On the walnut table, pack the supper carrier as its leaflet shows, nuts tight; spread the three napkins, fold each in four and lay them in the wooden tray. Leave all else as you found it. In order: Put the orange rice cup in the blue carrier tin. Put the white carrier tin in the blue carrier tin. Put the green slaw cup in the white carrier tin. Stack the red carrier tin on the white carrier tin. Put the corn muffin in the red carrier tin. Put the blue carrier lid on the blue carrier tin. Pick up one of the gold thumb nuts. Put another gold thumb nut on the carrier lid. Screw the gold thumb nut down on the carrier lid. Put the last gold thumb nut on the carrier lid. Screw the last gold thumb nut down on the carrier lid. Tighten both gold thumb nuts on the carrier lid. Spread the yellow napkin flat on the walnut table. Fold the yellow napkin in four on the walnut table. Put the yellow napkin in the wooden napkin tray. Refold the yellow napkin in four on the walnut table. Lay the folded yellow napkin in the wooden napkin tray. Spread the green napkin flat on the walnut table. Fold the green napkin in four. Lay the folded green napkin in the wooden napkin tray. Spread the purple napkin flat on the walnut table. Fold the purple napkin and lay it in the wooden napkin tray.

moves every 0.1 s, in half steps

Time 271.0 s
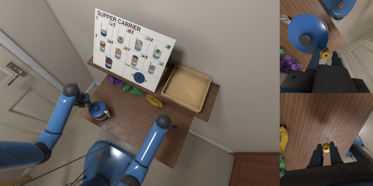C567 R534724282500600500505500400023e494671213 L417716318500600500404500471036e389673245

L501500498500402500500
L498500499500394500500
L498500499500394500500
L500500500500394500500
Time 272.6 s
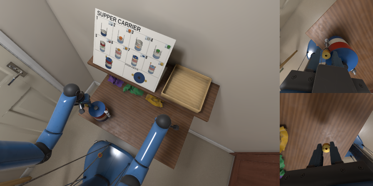C567 R534724282500600500505500400023e494671213 L417716318499600500598501521036e389673245

hold
hold
hold
L500500500500500500496
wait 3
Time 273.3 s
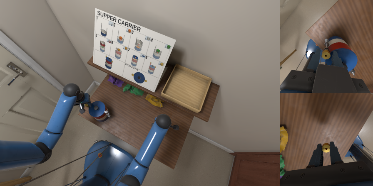C567 R534724282500600500505500400023e494671213 L417716318499600500598501522036e389673245

hold
L500500500500500500496
hold
L500498500500500500496
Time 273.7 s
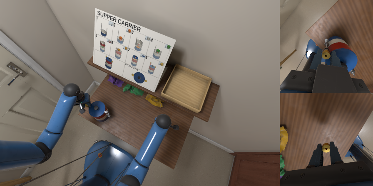C567 R534724282500600500505500400023e494671213 L418716318499600500598501522024e389673245

hold
L500500500500500500496
hold
L501500498500500500496
hold
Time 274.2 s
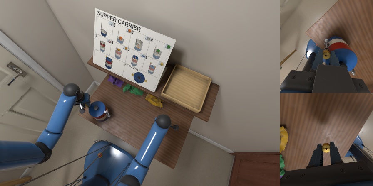C567 R534724282500600500505500400023e494671213 L417716318499600500598501522022e389673246

hold
hold
L500500500
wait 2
L500500500500508500500
L500500500500536500500
L500500500500564500500
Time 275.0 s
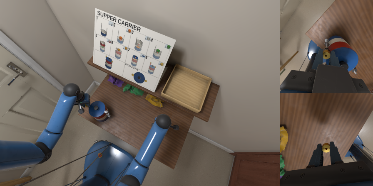C567 R534724282500600500505500400023e494671213 L417716318499600500599501510022e389673245

L500500500500576500500
L501500498500578500500
L501500498500578500500
L500500500500578500500
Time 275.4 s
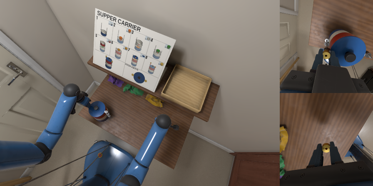C567 R534724282500600500505500400023e494671213 L418716318499600500588501453022e389673245

L500500500500578500500
L500500500500578500500
L500500500500578500500
L500500500500578500500
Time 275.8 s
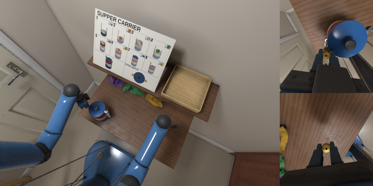C567 R534724282500600500505500400023e494671213 L418716318499600501547501412022e389673245

L500500500500578500500
L499500497500578500500
L499500497500578500500
L500500500500578500500
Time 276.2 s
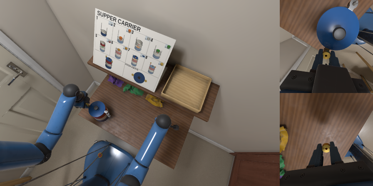C567 R534724282500600500505500400023e494671213 L417716318500600501489501401022e389673245

L500500500500580500500
L500500500500578500500
L500500500500578500500
L500500500500578500500
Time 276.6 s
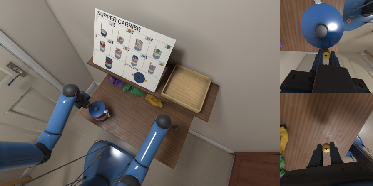C567 R534724282500600500505500400023e494671213 L417716318500600501434501425022e389673245

L498500499500578500500
L498500499500578500500
L500500500499570502500
L500500500499542502500
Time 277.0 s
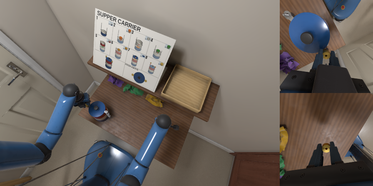C567 R534724282500600500505500400023e494671213 L417716318500600500404500472022e389673245

L498500499500514500500
hold
hold
L500500500500500500514
hold
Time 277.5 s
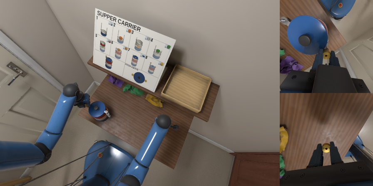C567 R534724282500600500505500400023e494671213 L417716318500600500402500478022e389673245

hold
hold
hold
hold
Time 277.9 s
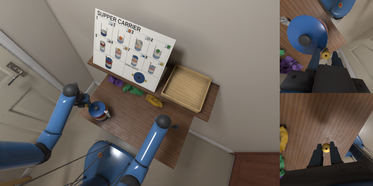C567 R534724282500600500505500400023e494671213 L417716318500600500402500478036e389673245

hold
L500498500500490500500
L500498500500450500500
L500500500500412500500
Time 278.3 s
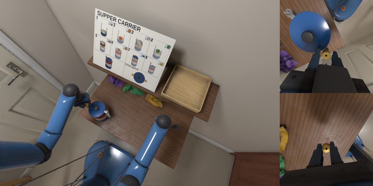C567 R534724282500600500505500400023e494671213 L417716318500600500411500454036e389673245

L500500500500396500500
L500500500500394500500
L500500500500394500500
L500500500500392500500
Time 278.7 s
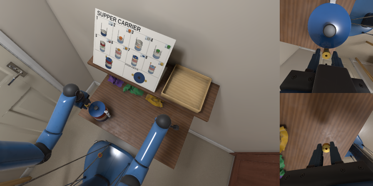C567 R534724282500600500505500400023e494671213 L417716318500600500472500404036e389673245

L500498500500392500500
L500498500500394500500
L500500500500394500500
L500500500500394500500
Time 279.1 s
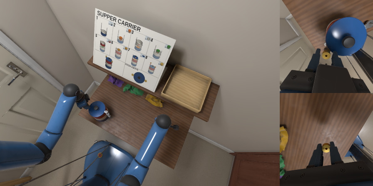C567 R534724282500600500505500400023e494671213 L417716318500600500551501414036e389673245

L498500499500392500500
L499500497500392500500
L501500498500394500500
L500498500500394500500
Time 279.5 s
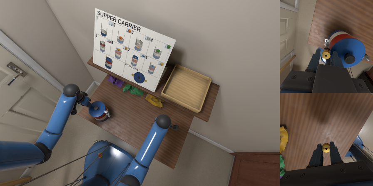C567 R534724282500600500505500400023e494671213 L417716318499600500598501478036e389673245

L499498502500394500500
L500500500500426500500
L500500500500470500500
hold
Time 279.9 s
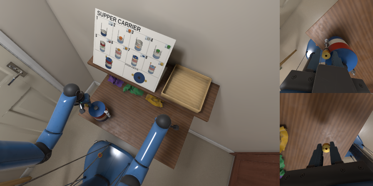C567 R534724282500600500505500400023e494671213 L417716318499600500598501522036e389673245

hold
hold
L500500500500500500496
hold
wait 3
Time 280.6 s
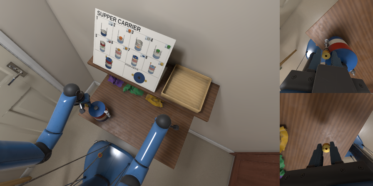C567 R534724282500600500505500400023e494671213 L417716318499600500598501522032e389673245

L500498500500500500496
hold
L500500500500500500496
hold
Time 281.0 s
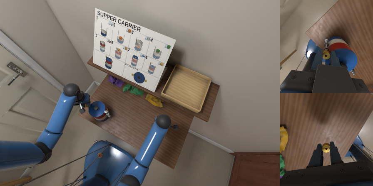C567 R534724282500600500505500400023e494671213 L417716318499600500598501522024e389673245

L498500499500500500496
hold
L501498498500500500496
hold
hold
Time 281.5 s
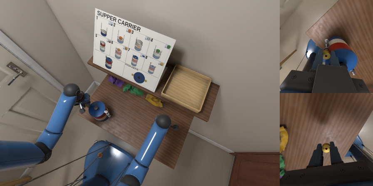C567 R534724282500600500505500400023e494671213 L417716318499600500598501522022e389673245

hold
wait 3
L500500500500510500500
L500500500500540500500
L500498500500566500500
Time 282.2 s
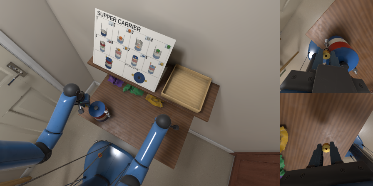C567 R534724282500600500505500400023e494671213 L417716318499600500600501508022e389673245

L500498500500576500500
L500500500500578500500
L500500500500578500500
L501498498500578500500
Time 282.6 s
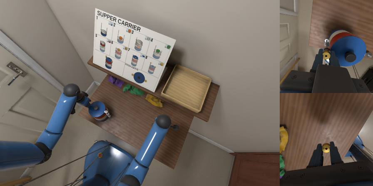C567 R534724282500600500505500400023e494671213 L418716318499600500587501452022e389673245

L500498500500578500500
L500500500500578500500
L500500500500578500500
L499498497500578500500
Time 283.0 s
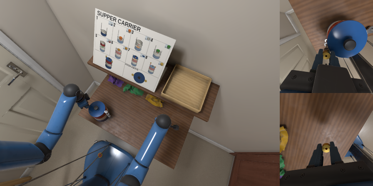C567 R534724282500600500505500400023e494671213 L418716318499600501552501414022e389673245

L499500497500578500500
L500500500500578500500
L500498500500580500500
L500498500500580500500
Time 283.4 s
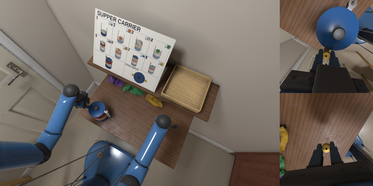C567 R534724282500600500505500400023e494671213 L418716318500600501494501400022e389673245

L500500500500578500500
L500500500500578500500
L500498500500578500500
L500500500500578500500
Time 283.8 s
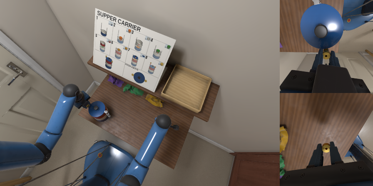C567 R534724282500600500505500400023e494671213 L417716318500600501433501426022e389673245

L500500500500578500500
L498498499500578500500
L500498500500568500500
L500498500500538500500
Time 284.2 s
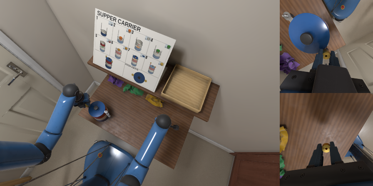C567 R534724282500600500505500400023e494671213 L417716318501600500405501468022e389673245

L500498500500512500500
hold
hold
L500500500500500500514
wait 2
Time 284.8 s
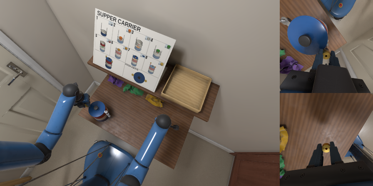C567 R534724282500600500505500400023e494671213 L417716318501600500402501479022e389673245

hold
hold
hold
hold
L501498498500486500500
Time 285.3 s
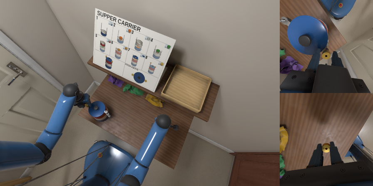C567 R534724282500600500505500400023e494671213 L417716318501600500402501479036e389673245

L501498498500446500500
L498500499500410500500
L497500501500396500500
L500500500500394500500
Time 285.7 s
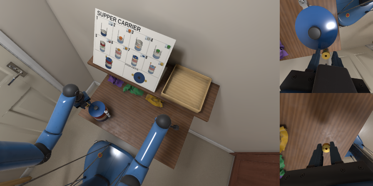C567 R534724282500600500505500400023e494671213 L417716318500600501430501429036e389673245

L500500500500392500500
L500500500500392500500
L500500500500394500500
L500498500500394500500
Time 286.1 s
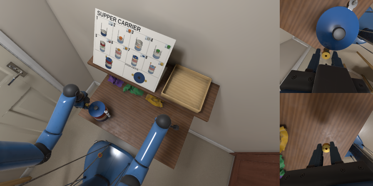C567 R534724282500600500505500400023e494671213 L417716318500600501494501400036e389673245

L500498500500394500500
L500500500500392500500
L498500499500392500500
L498500499500394500500
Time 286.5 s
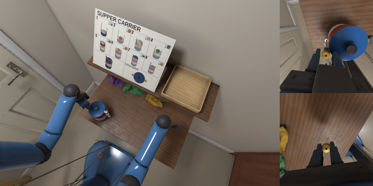C567 R534724282500600500505500400023e494671213 L417716318499600501569501427036e389673245

L500498500500394500500
L500498500500392500500
L500500500500396500500
L500500500500430500500
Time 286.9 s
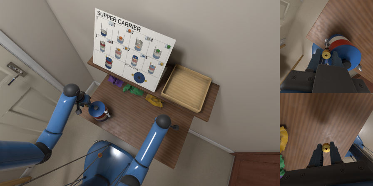C567 R534724282500600500505500400023e494671213 L417716318499600500600501500036e389673245

L500500500500472500500
hold
hold
L500498500
hold
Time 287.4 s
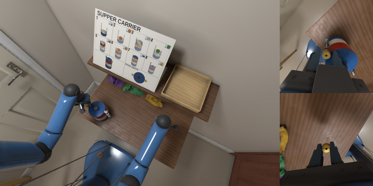C567 R534724282500600500505500400023e494671213 L417716318499600500598501522036e389673245

hold
L500500500500500500496
hold
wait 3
L500500500502500501496
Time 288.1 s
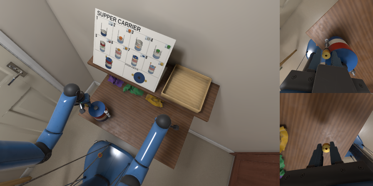C567 R534724282500600500505500400023e494671213 L417716318499600500598501522032e389673245

hold
L498498499500500500496
hold
L500500500500500500496
